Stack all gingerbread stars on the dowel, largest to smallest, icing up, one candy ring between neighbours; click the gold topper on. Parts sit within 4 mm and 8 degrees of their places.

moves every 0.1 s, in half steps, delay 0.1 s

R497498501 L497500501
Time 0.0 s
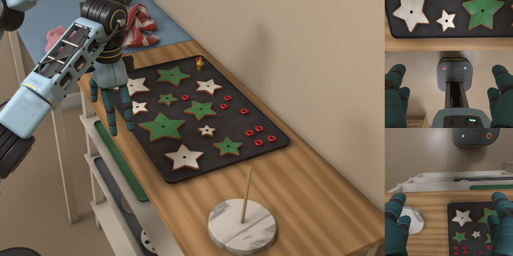C538 R461660470500600500456500590112t519434631i519566631m481566631r481434631e420642417 L445664554500600500543500410112t519566631i519434631m481434631r481566631e378646559

B502497499
B506490498
B512479496
L502500494 B519469494
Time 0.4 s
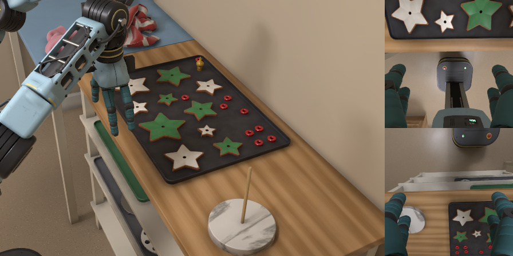C538 R463659468500600500457500590112t519434631i519566631m481566631r481434631e421642416 L447664552500600500543500410112t519566631i519434631m481434631r481566631e380646558

B524459493
B528452492
B531447490
B533444489
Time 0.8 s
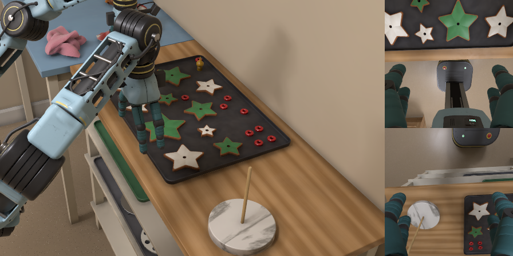C538 R481660454500600500459500591112t519434631i519566631m481566631r481434631e435642404 L466664538500600500541500409112t519566631i519434631m481434631r481566631e397646547

B534442489
B534442490
B532445490
B529451491
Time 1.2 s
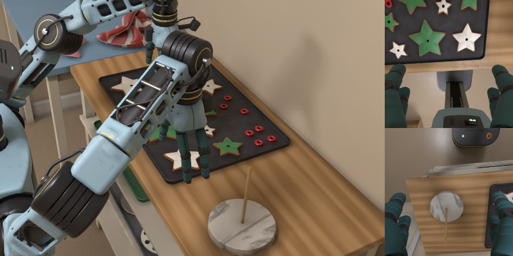C538 R503660433500600500462500592112t519434631i519566631m481566631r481434631e456642386 L491664518500600500538500407112t519566631i519434631m481434631r481566631e422646530

B525458492
B520466493
B514476495
B508486497
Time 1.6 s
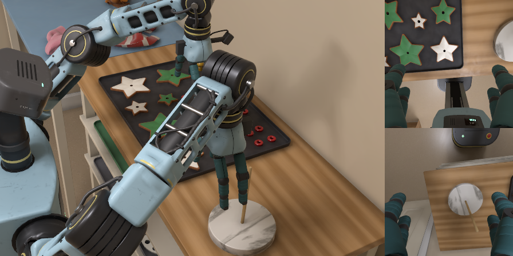C538 R518660419500600500464500593112t519434631i519566631m481566631r481434631e471642371 L508664504500600500536500407112t519566631i519434631m481434631r481566631e440646516

hold
hold
hold
hold
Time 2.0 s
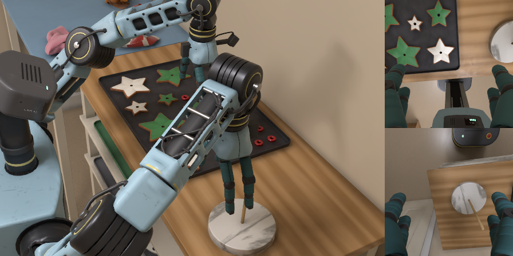C538 R519659417500600500464500593112t519434631i519566631m481566631r481434631e474641368 L510664502500600500535500406112t519566631i519434631m481434631r481566631e444646514

hold
hold
hold
hold
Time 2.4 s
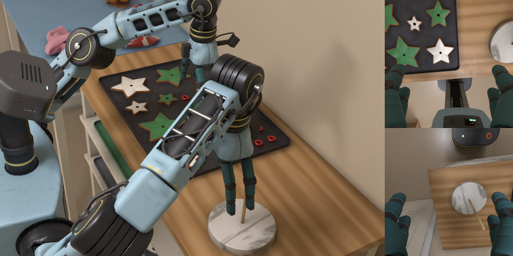C538 R520660417500600500464500593112t519434631i519566631m481566631r481434631e474642368 L510664502500600500535500406112t519566631i519434631m481434631r481566631e444646513

R498496501 L496496501
R498486501e501486502 L498486501e502488499
R498468501e501470502 L498470499e502472499
R498448501e501452502 L498450501e506458495
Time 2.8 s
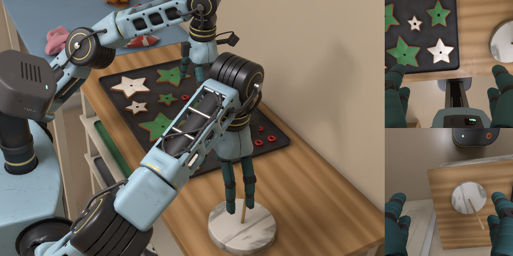C538 R520659417500600500464500593112t519434631i519566631m481566631r481434631e474641368 L510663502500600500535500406112t519566631i519434631m481434631r481566631e444646513

R496434501e502442507 L496434501e506446481
R496432501e502440507 L496432501e506442481
R498434499e503440505 L498434501e503442484
R498436499e501440504 L498436501e502442492
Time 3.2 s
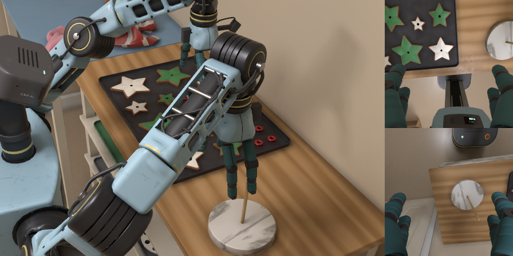C538 R520649417500600500464500593112t519434631i519566631m481566631r481434631e474633369 L510653502500600500535500406112t519566631i519434631m481434631r481566631e444638511

R498440501e501440502 L498440501e502442499
R498442501e502442501 L496442501e501444502
R496450501e503446497 L496450501e501448517
R498464501e502456494 L496466501e498456520
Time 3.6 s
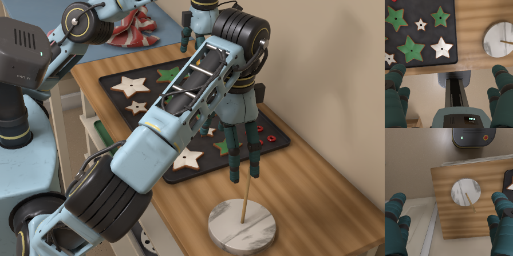C538 R520639417500600500464500593112t519434631i519566631m481566631r481434631e474624369 L510644502500600500535500406112t519566631i519434631m481434631r481566631e444629510

L498482501e499474516
R498492501
hold
hold
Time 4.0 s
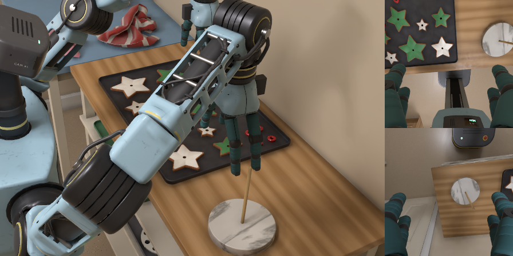C538 R520636417500600500464500593112t519434631i519566631m481566631r481434631e474618368 L510641502500600500535500407112t519566631i519434631m481434631r481566631e444623513

L497500497
L508508479500504500500
L521518458501510498500
L540532428502518494500
L552542407503524490500
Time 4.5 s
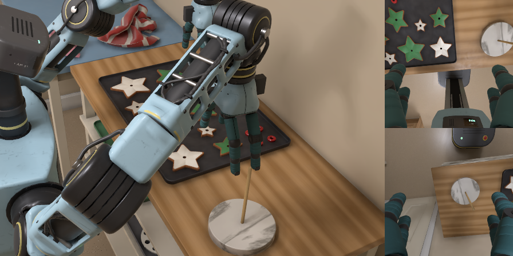C538 R520636417500600500464500593112t519434631i519566631m481566631r481434631e474618368 L511642499500600500534500406112t519566631i519434631m481434631r481566631e446624511

L559548392505528483500
L561550385505532474500
L560550382504534464500
L559548384505534454500
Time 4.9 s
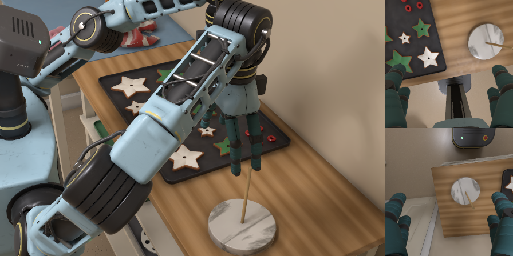C538 R520636417500600500464500593112t519434631i519566631m481566631r481434631e474618368 L521649484507600502520501402112t519566631i519434631m481434631r481566631e451629501

L557546383502534442500e467464505
L555544385501534434500
L552546386498534429500
L547546389494532427500
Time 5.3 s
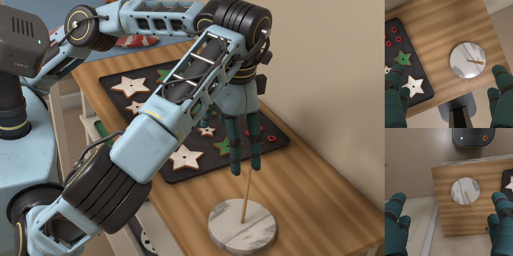C538 R520636417500600500464500593112t519434631i519566631m481566631r481434631e474618368 L530656468529596502505501400112t519566631i519434631m481434631r481566631e448625500

L539540403492528435500
L529532421491522445500
L517520449492516464500
hold
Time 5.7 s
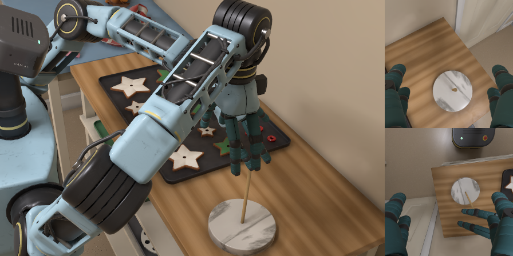C538 R520636417500600500464500593112t519434631i519566631m481566631r481434631e474618368 L540663449564577493488501401112t519566631i519434631m481434631r481566631e443621499

hold
L498500499
hold
hold
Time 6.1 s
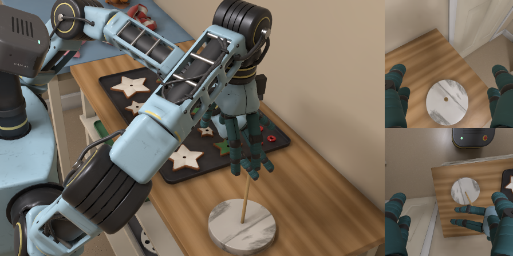C538 R520636417500600500464500593112t519434631i519566631m481566631r481434631e474618368 L541664446569571489484500401112t519566631i519434631m481434631r481566631e442620499

hold
hold
L495498503
L493496502
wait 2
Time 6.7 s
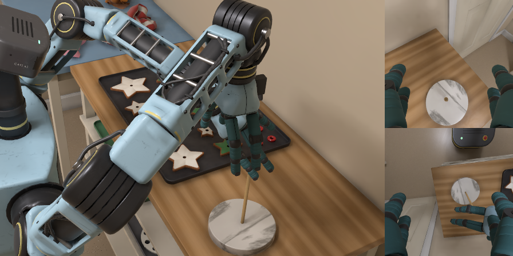C538 R520636417500600500464500593112t519434631i519566631m481566631r481434631e474618368 L541664446570571489484500401112t519566631i519434631m481434631r481566631e442620499

hold
hold
E507509
E527532
E552561
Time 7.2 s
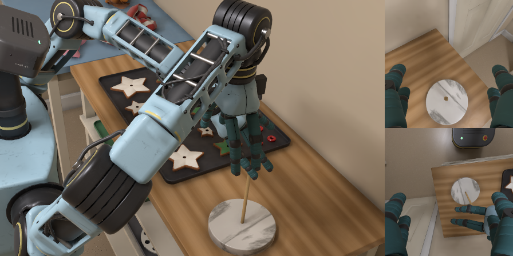C538 R520636417500600500464500593112t519434631i519566631m481566631r481434631e474618368 L541664446570571489484500401112t519566631i519434631m481434631r481566631e442620499

E571584
E573586
E556566
hold
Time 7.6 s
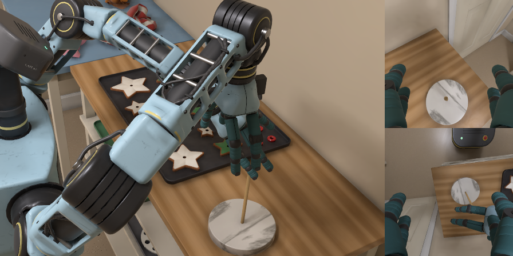C538 R520636417500600500464500593112t519434631i519566631m481566631r481434631e474618368 L541664446570571489484500401112t519566631i519434631m481434631r481566631e442620499

hold
hold
hold
hold
hold
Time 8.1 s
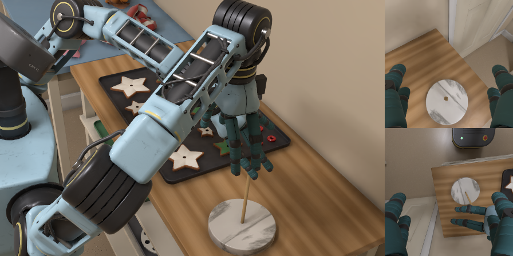C538 R520636417500600500464500593112t519434631i519566631m481566631r481434631e474618368 L541664446570571489484500401112t519566631i519434631m481434631r481566631e442620499

L494502505t500499500i500501500m500501500r500499500
L486510522500502497500t500488500i500512500m500512500r500488500
L473520545500506497500
L458534576498512496500t500489500i500511500m500511500r500489500
L442548599498516496500t500498500i500503500m500503500r500497500e454480608
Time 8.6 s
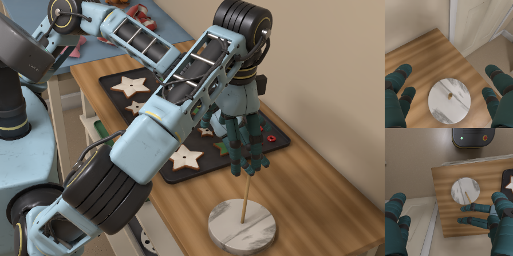C538 R520636417500600500464500593112t519434631i519566631m481566631r481434631e474618368 L539666449570570487482500402095t519555631i519444631m481444631r481556631e440619502

L433556615496520495500t500487501i500520501m500520501r500480501e455496636
L428562618496522495500t500498500i500503500m500503500r500497500e455516652
L427562620496524495500t500486500i500521500m500521500r500479500e454538663
L427564620495524494500t500503499i500495499m500495499r500505499e450560668
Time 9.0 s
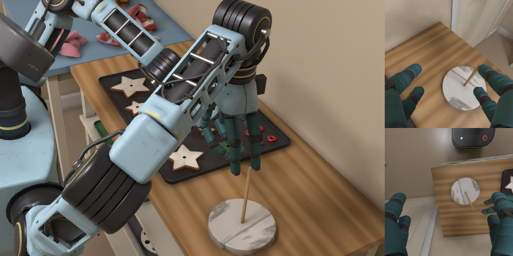C538 R520636417500600500464500593112t519434631i519566631m481566631r481434631e474618368 L529674467571567479472499404077t519548632i519455632m481455632r481546632e432616521

L427564620495524494500i500495499m500495499r500505499e443582668
L427564620495526494500e433608665
L427564620495526494500e420632655
L428564621496526492500e406648637
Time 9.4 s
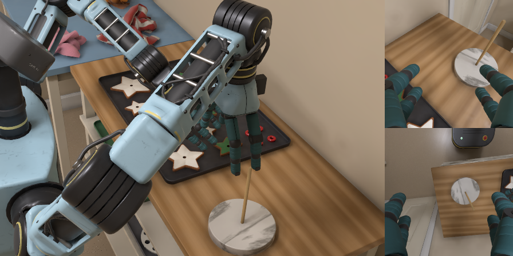C538 R520636417500600500464500593112t519434631i519566631m481566631r481434631e474618368 L518684486570563468459498409081t519549631i519452632m481452632r481548631e423627547

L428564621496524492500e393658615
L430564622498524493500e385656586
L430566622498524493500
L430566625498524493500
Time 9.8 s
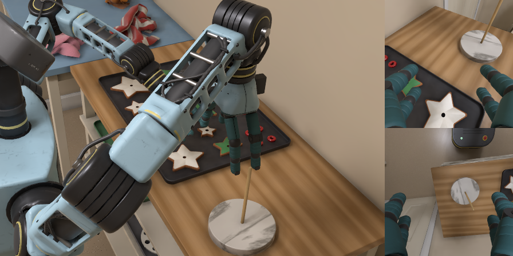C538 R520636417500600500464500593112t519434631i519566631m481566631r481434631e474618368 L507694504568559457447498415083t519550631i519451631m481451631r481549631e407650567

L430564625498524493500
L430564625498524493500
L430564622498524493500
L432562619496522495500
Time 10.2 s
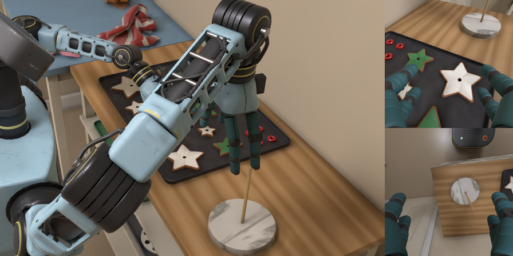C538 R520636417500600500464500593112t519434631i519566631m481566631r481434631e474618368 L496704524564556447437500423083t519550631i519451631m481451631r481549631e388669571

L439554607496516495500
L450544590498512496500
L465530559
hold
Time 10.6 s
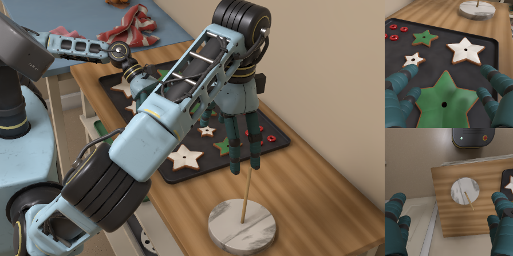C538 R520636417500600500464500593112t519434631i519566631m481566631r481434631e474618368 L487712540561553441430500428083t519550631i519451631m481451631r481549631e378676568

hold
hold
hold
hold
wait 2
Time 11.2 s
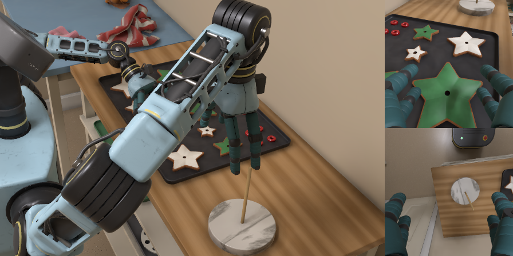C538 R520636417500600500464500593112t519434631i519566631m481566631r481434631e474618368 L486713543560553440429500429083t519550631i519451631m481451631r481549631e377676568

L501498496
hold
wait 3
L497500500t500501500i500498500m500498500r500502500
L498504503
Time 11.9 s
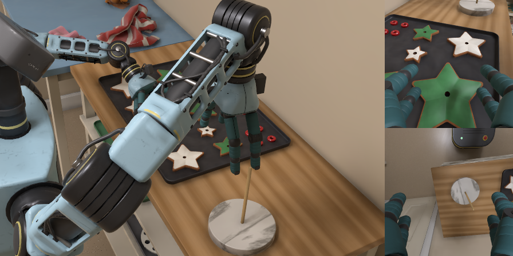C538 R520636417500600500464500593112t519434631i519566631m481566631r481434631e474618368 L486713542560553440429500429083t519550631i519451631m481451631r481549631e377676568

L495508506
L494510508t500501500
L494510508
L494510508
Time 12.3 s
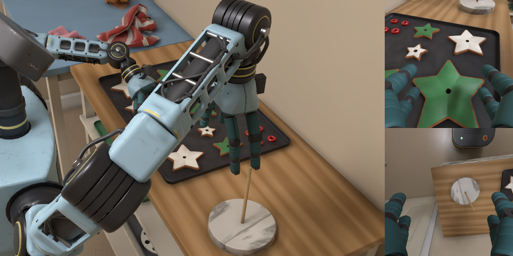C538 R520636417500600500464500593112t519434631i519566631m481566631r481434631e474618368 L486715543560553440429500429086t519551631i519449631m481449631r481551631e377676568

L496512505
L496512502
L498514499
L498514499
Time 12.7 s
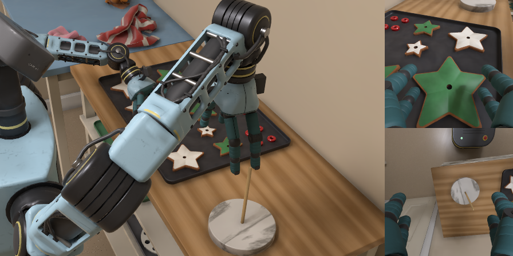C538 R520636417500600500464500593112t519434631i519566631m481566631r481434631e474618368 L485717544560553440429500429086t519551631i519449631m481449631r481551631e377676568

L498514499
L498514499
L498514499
L500512497
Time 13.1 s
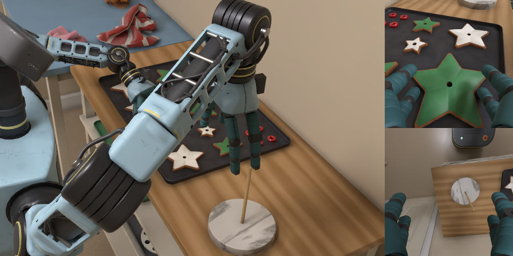C538 R520636417500600500464500593112t519434631i519566631m481566631r481434631e474618368 L485719545560553440429500429086t519551631i519449631m481449631r481551631e377676568

L500510497
hold
L498506499
L498506499
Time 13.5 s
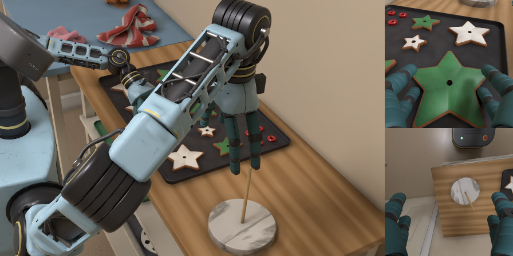C538 R520636417500600500464500593112t519434631i519566631m481566631r481434631e474618368 L485721544560553440429500429086t519551631i519449631m481449631r481551631e377676568

L498498499
hold
hold
hold
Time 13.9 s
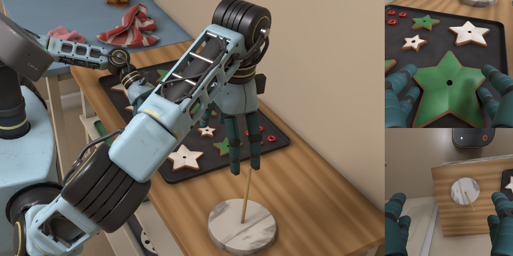C538 R520636417500600500464500593112t519434631i519566631m481566631r481434631e474618368 L485721544560553440429500429086t519551631i519449631m481449631r481551631e377676568

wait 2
Lm500502500r500497500
Lm500509500r500491500
Lr500491500
Lm500508500r500490500
Lm500509500r500489500
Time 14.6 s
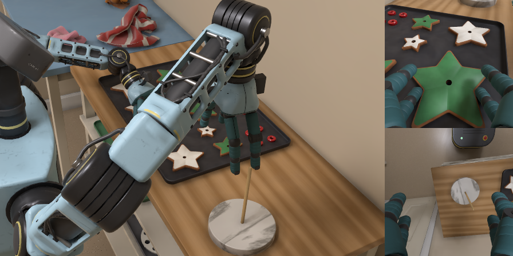C538 R520636417500600500464500593112t519434631i519566631m481566631r481434631e474618368 L485721545560553440429500429086t519551631i519449631m481453631r481547631e377676568

Lm500511500r500487500
Lm500513500r500485500
Lm500515500r500483500
Lm500517500
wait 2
L498476496500502500500
L499448494
L502410491500498500500
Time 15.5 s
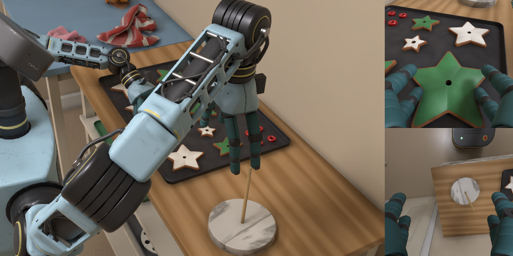C538 R520636417500600500464500593112t519434631i519566631m481566631r481434631e474618368 L485719544560553440429500429086t519551631i519449631m481454631r481545631e377676568

L504386481500492500500
L519380454500486500500
L533390427500484500500
L548406401500482500500
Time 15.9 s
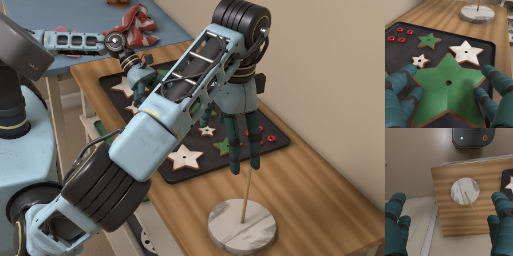C538 R520636417500600500464500593112t519434631i519566631m481566631r481434631e474618368 L487703541562553443432500426086t519551631i519449631m481454631r481545631e376676568

L554420385498480499500
L557428375498480499500
L558432371498478499500e582446514
L558434371500478497500e598430506
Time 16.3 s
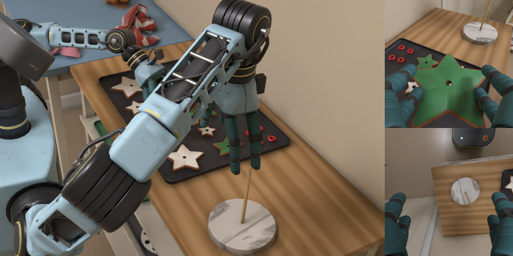C538 R520636417500600500464500593112t519434631i519566631m481566631r481434631e474618368 L496690524568554450441500419086t519551631i519449631m481454631r481545631e383671570

L558434371500478497500e608414496
L558434371500478497500
L558434371500476497500
L559436372500476497500
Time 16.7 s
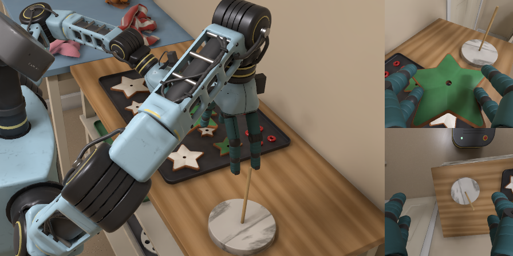C538 R520636417500600500464500593112t519434631i519566631m481566631r481434631e474618368 L506680504573554459451500413086t519551631i519449631m481454631r481545631e400659570

L559436372500476497500e625398431
L561444370500478497500e622402412
L561452366500478497500e618410397
L563470364500478497500e618426384
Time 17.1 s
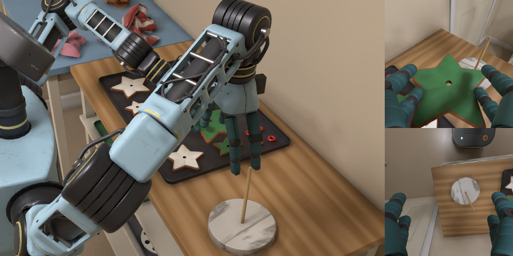C538 R520636417500600500464500593112t519434631i519566631m481566631r481434631e474618368 L516671484578554469463500407086t519551631i519449631m481454631r481545631e420643561

L564484363500478497500e614444373
L564496363500480497500e607460365
L564502365500482497500e596474360
L557504382500486497500
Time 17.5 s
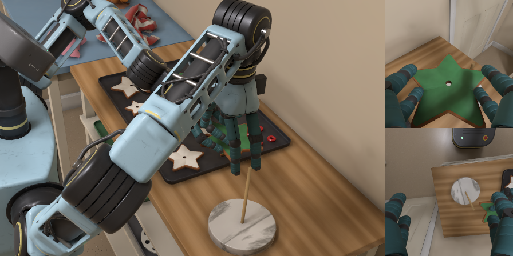C538 R520636417500600500464500593112t519434631i519566631m481566631r481434631e474618368 L526668463581554478473500404086t519551631i519449631m481454631r481545631e438632542

L544504405500490497500
L527504441
hold
L503500492498498499500
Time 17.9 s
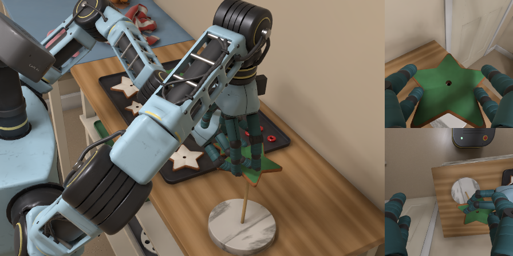C538 R520636417500600500464500593112t519434631i519566631m481566631r481434631e474618368 L533669448583554482479500402086t519551631i519449631m481454631r481545631e448631524

hold
hold
hold
hold
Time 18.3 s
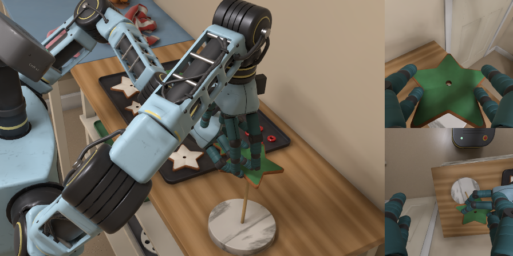C538 R520636417500600500464500593112t519434631i519566631m481566631r481434631e474618368 L534669448583553482479500402086t519551631i519449631m481454631r481545631e449631523

hold
L498498503
L496498505
hold
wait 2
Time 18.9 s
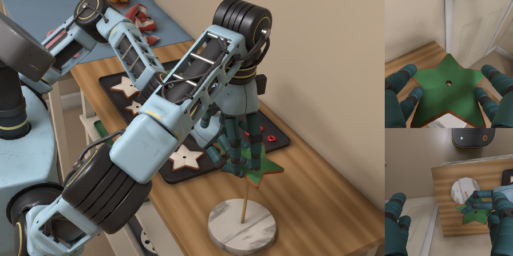C538 R520636417500600500464500593112t519434631i519566631m481566631r481434631e474618368 L534669448583553482479500402086t519551631i519449631m481454631r481545631e449631523

hold
L498500503
L500504503
L502508504498500499500
L502510504
L502510504497500498500
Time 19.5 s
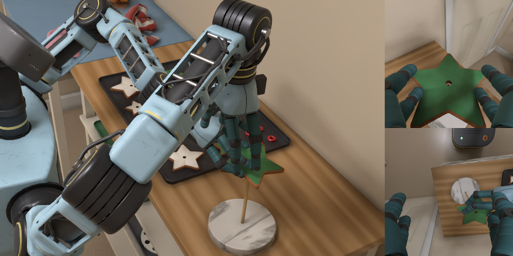C538 R520636417500600500464500593112t519434631i519566631m481566631r481434631e474618368 L534670448583553482479500402086t519551631i519449631m481454631r481545631e449631523

L499510504
L498512503
L496512502
L497512500
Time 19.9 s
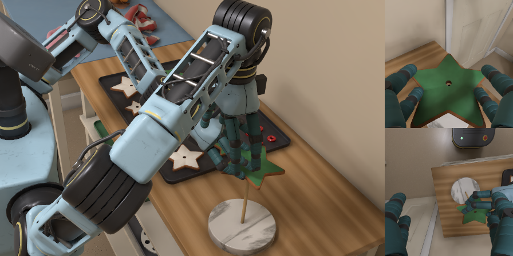C538 R520636417500600500464500593112t519434631i519566631m481566631r481434631e474618368 L534672449583552482479498402086t519551631i519449631m481454631r481545631e449632524

L497512500
hold
hold
hold
